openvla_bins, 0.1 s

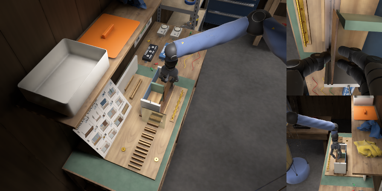R 176 -108 1517, 5 38 92, -93 -32 18, 13, tips 0 -19 176, 15 17 178, -15 17 178. Base. Camera 1332, -1 -61 -79

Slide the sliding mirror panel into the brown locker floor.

128 128 128 128 128 128 25 128 128 129 128 128 128 128 128 128 128 128 128
